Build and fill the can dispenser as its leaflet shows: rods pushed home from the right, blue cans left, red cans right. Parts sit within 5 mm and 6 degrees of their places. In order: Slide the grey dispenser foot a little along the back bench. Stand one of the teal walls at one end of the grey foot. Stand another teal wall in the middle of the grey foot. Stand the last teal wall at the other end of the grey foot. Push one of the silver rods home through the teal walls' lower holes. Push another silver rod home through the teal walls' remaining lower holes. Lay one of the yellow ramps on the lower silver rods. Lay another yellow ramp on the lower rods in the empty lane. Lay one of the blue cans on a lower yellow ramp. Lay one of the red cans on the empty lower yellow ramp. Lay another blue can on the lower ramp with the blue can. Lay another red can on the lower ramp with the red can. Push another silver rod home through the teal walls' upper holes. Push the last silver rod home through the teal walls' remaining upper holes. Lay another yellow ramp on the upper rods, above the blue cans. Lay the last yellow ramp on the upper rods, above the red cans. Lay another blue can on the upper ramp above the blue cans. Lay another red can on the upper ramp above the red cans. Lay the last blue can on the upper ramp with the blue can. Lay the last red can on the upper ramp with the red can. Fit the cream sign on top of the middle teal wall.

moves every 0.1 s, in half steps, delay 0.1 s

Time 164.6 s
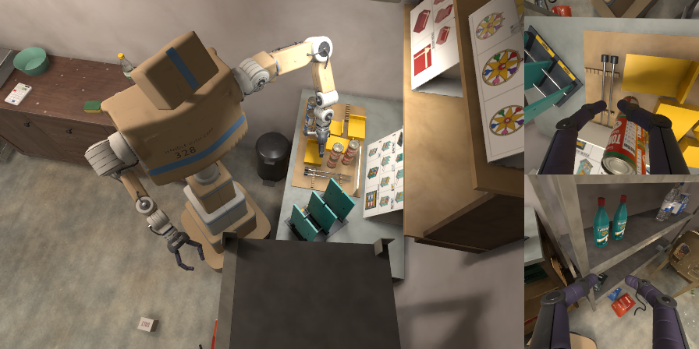C564 R427827311560552439431494428040t500471646i500528647e352774398 L565832446505596471505528596015t500516646i500485646e547718493

L498536597513512509500
L496534592519510503500
L493528581521510497500
L492520561520508496500
L494512539515506496500
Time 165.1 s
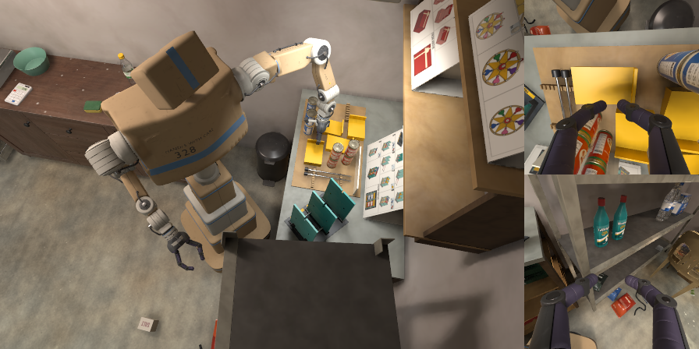C564 R427827311560552439431494428040t500471646i500528647e352774398 L564842470497599484515516598015t500516646i500485646e546721494

L496504521
hold
hold
hold
L501520503501500498500
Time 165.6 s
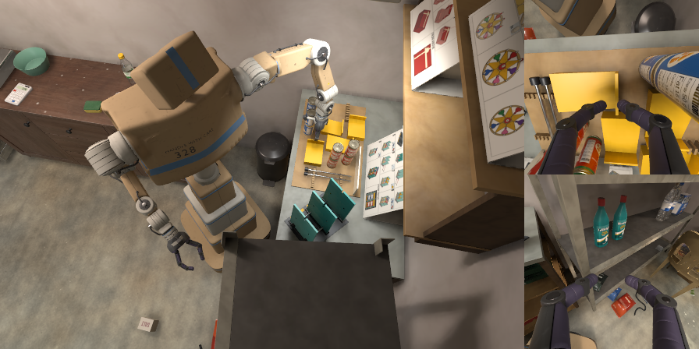C564 R427827311560552439431494428040t500471646i500528647e352774398 L564844476498600491517509598015t500516646i500485646e545722494

L504542506
L502550505501502498500
L503540504
L499534502
L498526499
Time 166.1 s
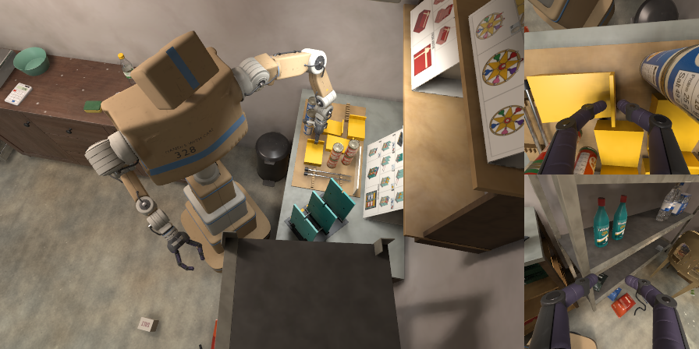C564 R427827311560552439431494428040t500471646i500528647e352774398 L565855477499600491518509598015t500516646i500485646e544732492

L498514499
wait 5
L497498501
hold
L497496501
hold
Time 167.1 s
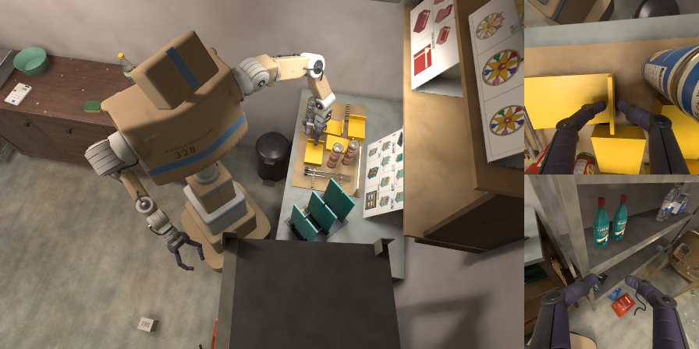C564 R427827311560552439431494428040t500471646i500528647e352774398 L565858477499600491518509598015t500516646i500485646e543737491

hold
Lt500495500i500504500
hold
Lt500495500i500504500
Lt500495500i500505500
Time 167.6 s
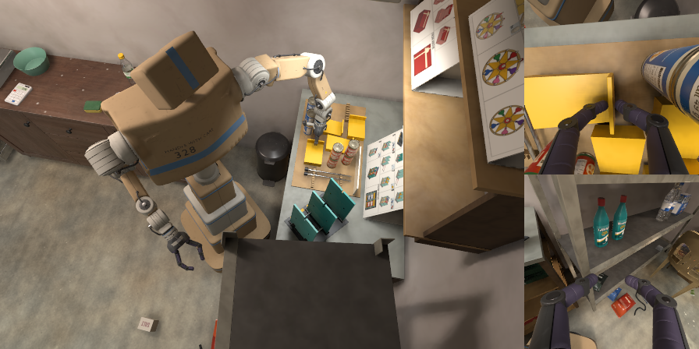C564 R427827311560552439431494428040t500471646i500528647e352774398 L565858477499600492518508598007t500512646i500488646e543737491

Lt500495500
Lt500499500i500501500
Lt500489495i500516492
L498498499t500479488i500531481
Lt500472481i500540470
Lt500473482i500539471
